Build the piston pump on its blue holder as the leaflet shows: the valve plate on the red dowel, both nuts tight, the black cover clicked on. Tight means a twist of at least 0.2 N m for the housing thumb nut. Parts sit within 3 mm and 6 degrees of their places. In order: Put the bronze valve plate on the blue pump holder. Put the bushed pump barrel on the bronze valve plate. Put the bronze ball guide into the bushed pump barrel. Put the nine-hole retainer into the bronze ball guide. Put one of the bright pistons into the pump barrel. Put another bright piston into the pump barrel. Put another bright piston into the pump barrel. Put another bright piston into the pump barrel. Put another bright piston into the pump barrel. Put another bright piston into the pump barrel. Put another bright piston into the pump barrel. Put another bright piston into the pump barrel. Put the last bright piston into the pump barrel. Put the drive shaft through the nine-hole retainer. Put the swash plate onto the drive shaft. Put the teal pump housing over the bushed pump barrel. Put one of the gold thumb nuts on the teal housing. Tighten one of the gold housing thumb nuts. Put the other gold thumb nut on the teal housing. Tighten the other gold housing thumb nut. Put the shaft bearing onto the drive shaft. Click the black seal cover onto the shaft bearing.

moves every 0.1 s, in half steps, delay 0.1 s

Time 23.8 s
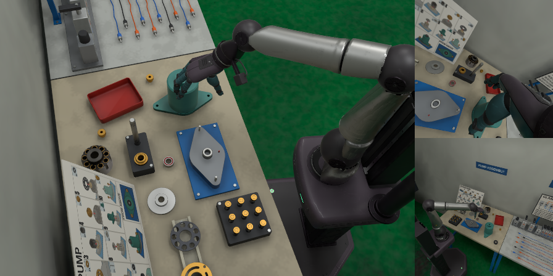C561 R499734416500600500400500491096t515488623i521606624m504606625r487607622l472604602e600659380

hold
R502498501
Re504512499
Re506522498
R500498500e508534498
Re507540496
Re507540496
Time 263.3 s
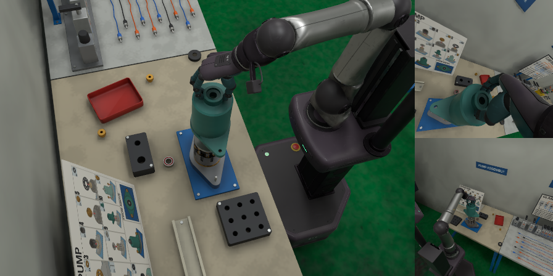C561 R506705394500600501401500517042t515517624i524574625m506575626r490543556l478542551e610669435

R502536504
R502544504
R502546504
R502548502
R502548502
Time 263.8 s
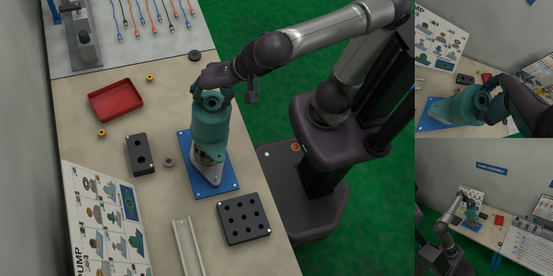C561 R506714394500600501401500517042t515517624i524574625m506575626r490543556l478542551e611669435

R504550502
R504550502
R502548504
R502548504
R502548504
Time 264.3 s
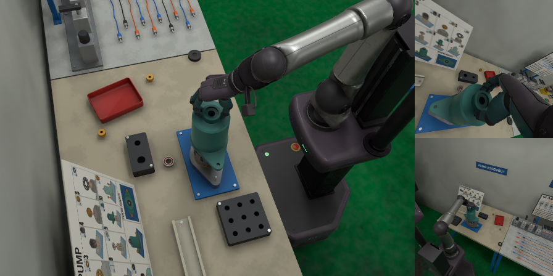C561 R506726394500600501401500517042t515517624i524574625m506575626r490543556l478542551e611669435

R502548502
R502546502
R502544502
R502538502
R502530502
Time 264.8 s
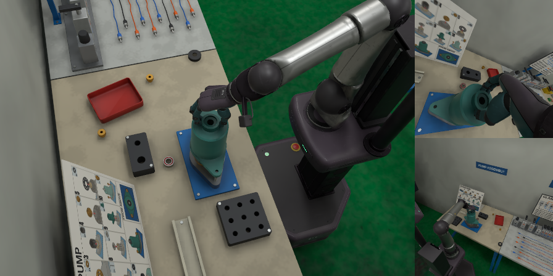C561 R506737394500600501401500517042t515517624i524574625m506575626r490543556l478542551e610669435

R502518502
R502508504
R502502504
hold
R502494502
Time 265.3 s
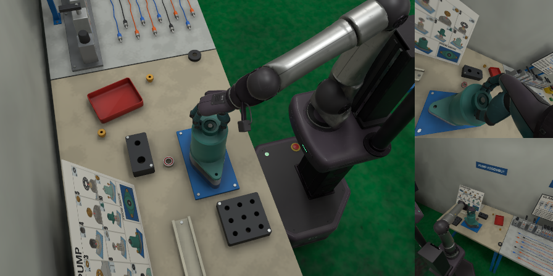C561 R506742394500600501401500517042t515517624i524574625m506575626r490543556l478542551e609669434

hold
hold
hold
hold
R502496502
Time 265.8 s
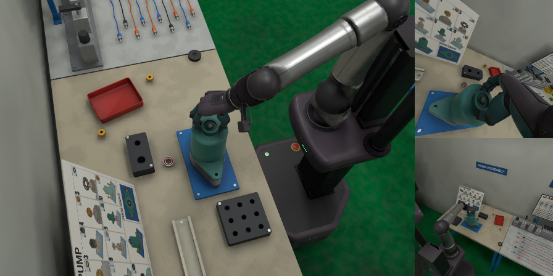C561 R506742394500600501401500517042t515517624i524574625m506575626r490543556l478542551e609669434

R502502500
R502508500
R502514500
R502516502
R502518502
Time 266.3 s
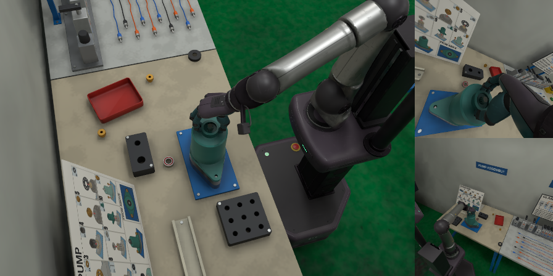C561 R506744393500600501401500517042t515517624i524574625m506575626r490543556l478542551e608669434

R502518504
R502516502
R502512502
R502508502
hold
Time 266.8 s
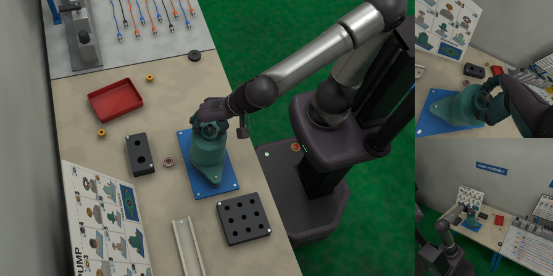C561 R506749393500600501401500517042t515517624i524574625m506575626r490543556l478542551e607669433

hold
hold
Rt500529492i498485497m501485495
hold
hold
R502500502t500515498i499492499m499492498
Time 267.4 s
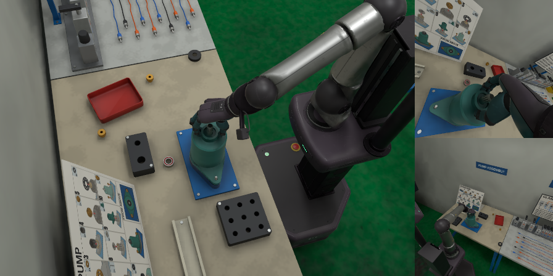C561 R506750393500600501401500517042t515517624i523574626m507575626r490543556l478542551e607669433

Rt501500500i500500499m499500500
R502500504500498500500t500498500i500502500m499502500
Rt500496500i500504500m500504500
Rt500491499i500510500m500510499r500499502l500499501
Rt500489499i500513499m500511499r500500504l501498505
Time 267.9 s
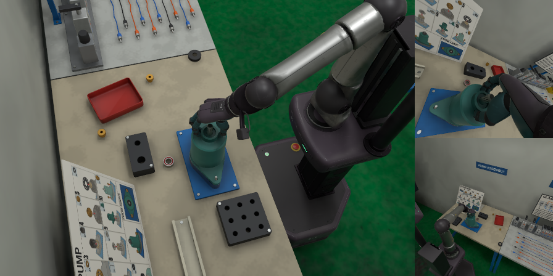C561 R506750393500600501401500517048t515514625i524577626m506578626r490543556l478542551e607669433

Rt500493500i500508500m500507500r500499504l500499504
R502500502t500498500m500502500l501498504
Ri500499500r500497504l501499504
Ri500499500r500498505l501499504
R502500500
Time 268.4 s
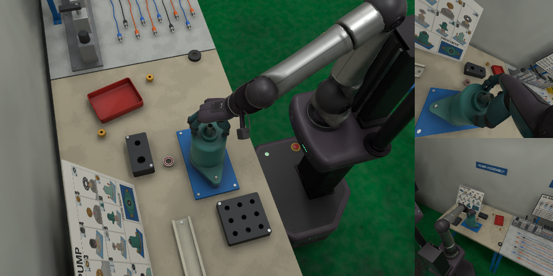C561 R506750394500600501401500516067t515506624i524588625m506587625r490541561l478539556e607669433

Rl500500502
Rr500500501
R500500502
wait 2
R500484502
R498464502
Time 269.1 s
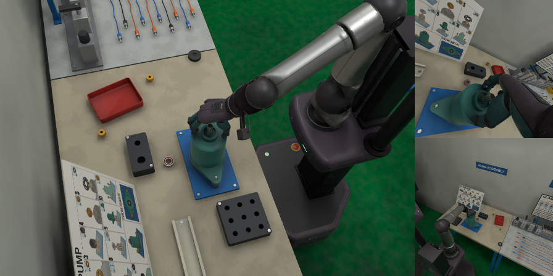C561 R506750393500600501401500516067t515506624i524587625m506587625r490540566l478539560e606669433

R484436506
R469414511
R457408514
R453416515
R463436512
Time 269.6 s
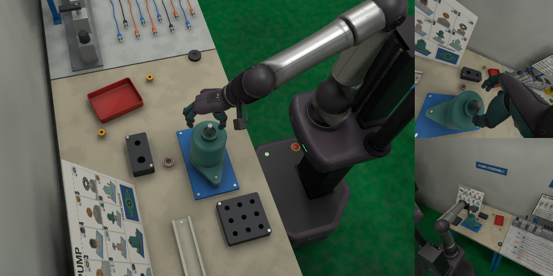C561 R502738394500600501401500517067t515506624i524587625m506587625r490540566l478539560e607669433

R473456509
R486476505
hold
hold
hold
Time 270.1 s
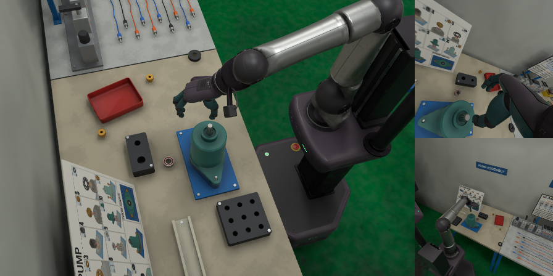C561 R497729396500600501401500516067t515506624i524587625m506587625r490540566l478539560e604669432

hold
Rt500498501i499503501m500495499
Rt501493501i497509501m499478490
Rt501487500i494514499m499464472
Rt500485498i493514497m500465460
Rm501480462
Rm501493478
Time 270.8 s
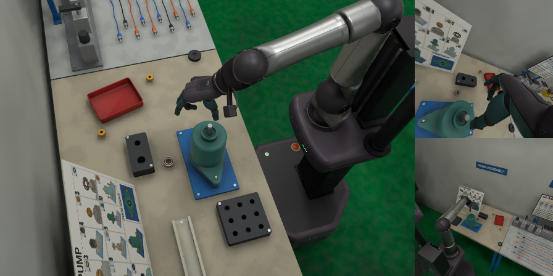C561 R497729396500600501401500516068t515493624i518602625m505550597r490540566l478539560e604669432

Ri499501500
Rm500500497
hold
R500498502t500506501i500496501
R488498505t500517502i500488502
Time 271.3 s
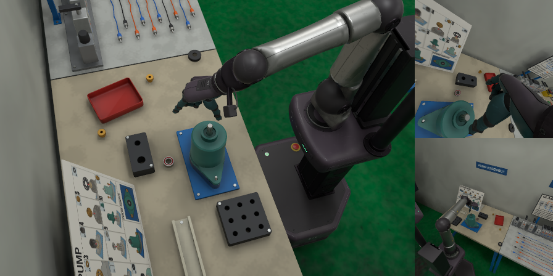C561 R497729396500600501401500516072t515488623i515606624m506544574r490540566l478539560e604669432

R473502509t500516501i500488501
R443516515504496502500t500513500i500487500
R416534522508492501500t500511500i500488500
R392552528512488503500t500514500i500487500
R382564529512486503500t500514500i500487500e401518455
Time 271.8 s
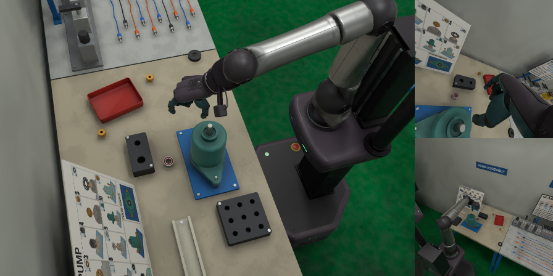C561 R489731398500600503401499515043t515508624i515587625m506544574r490540566l478539560e598669429

R380570530514484503500t500505500i500492500
R380574530516484502500t500504499i500494499m500500499l501500499
R380576530516482504500t501499500i500498500m501500500l501500500
R382578531516482504500m500500501
R384580529516482502500t501509499i501490499m500500499r500500499l500500499
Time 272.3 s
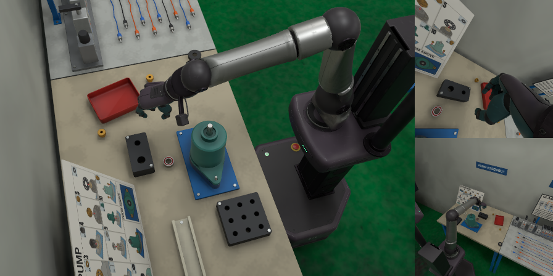C561 R464746404499599514400498504024t515520624i515574625m506544574r490540566l479539559e576674421

R384582529518482502500t500502500i500498500m499500500r500500501l500501500
R386586527518482502500t500508499i500493499m500500499r500501500
R388588527516482502500t499497501i499503501m500500501r500500501l500500501
R390590527516482500500
R394592528514484501500
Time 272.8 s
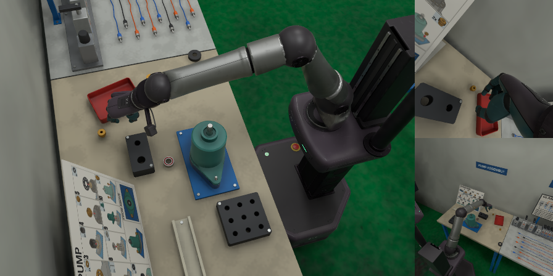C561 R440763410496597525400498491016t515526624i515568625m506544573r490540566l479540560e553687418

R408588523512488501500
R425582519510490501500
R449564513
R471548509
R486528503
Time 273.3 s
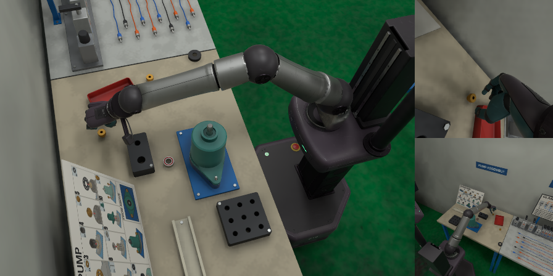C561 R422780415494594533402500482021t515522625i515571626m506544574r490540566l478539560e536704418

hold
R500504502
hold
hold
hold
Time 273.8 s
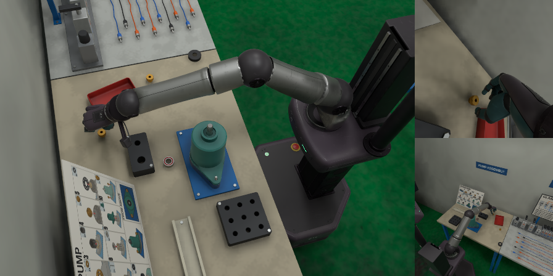C561 R420784415493594534402500481021t515522625i515571626m506544574r490540566l478539560e534707418

hold
R502512500
R502524500
R502534500
R500532502t500507500i500494500
R502524502
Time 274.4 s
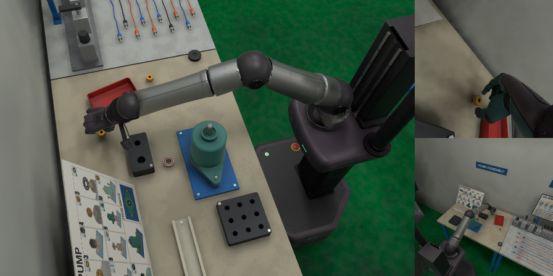C561 R420788415493594534402500481021t515522625i515571626m506544574r490540566l478539560e533708418

Rt500507500i500494500
R502504500t500506500i500493500
Rt500502499i500497499
Rt501507498i501492498m500500499r500500499l501500499
Rt501512496i502487496m500500497r500500497l501500497
Rt502515495i503485495
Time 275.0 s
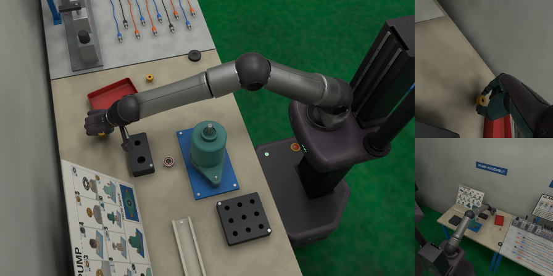C561 R420790415493594534402500481011t515529625i515565626m506544574r490540566l479539560e532709417

Rm500500497r500500497l501500497
R502490502t501515496i502485496m500500497r500500497l501500497
R502474500m500500497r500500497
R505448491500498500500t502515496m500500497r500500497l500500498
R511416473500496500500i502485495m500500497r500500497l500500498
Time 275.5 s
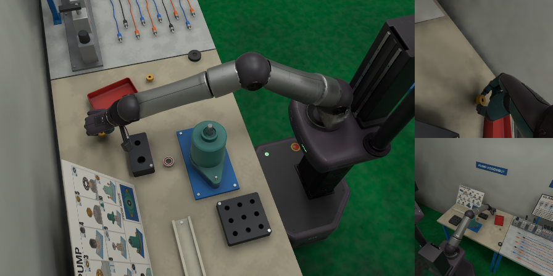C561 R420790415493594534402500481010t515529624i515565626m506544569r490540561l479539555e532709417

R523402450500494500500
R537400424500490500500m500500497r500501498l500501498
R553414407500488500500
R567430397500486498500t501515496m500500497
R576442394498486498500m500501498r500501499l500501499
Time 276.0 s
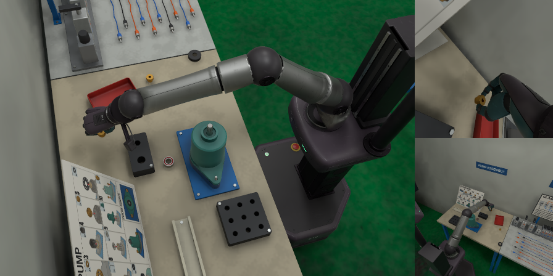C561 R425772404492594533403500476010t515529624i515564625m506544565r490540558l479540552e539701415

R586454395498486498500
R597462400498486500500
R606470408500486500500r499501499l500501499
R615476417500486500500
R622482426500484500500
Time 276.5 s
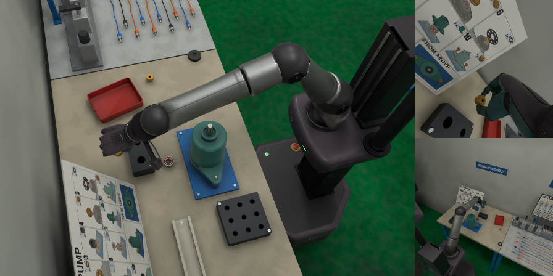C561 R442763382488594531406499467011t515529624i515564625m506545563r490541557l478541551e553689409

R629488437500484500500r500502499
R636492449500484498500
R639498461500486498500
R642502472500486498500
R643506484500486500500
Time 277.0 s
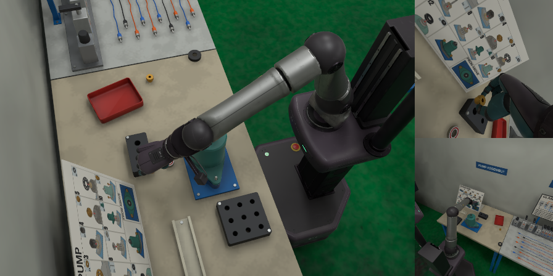C561 R468760369485594530410499456011t515529624i515564625m506545563r490543556l478542550e572679408

R644510496500486500500
R643516506500486500500
R640522517500488498500
R627530524502490498500
R607538528
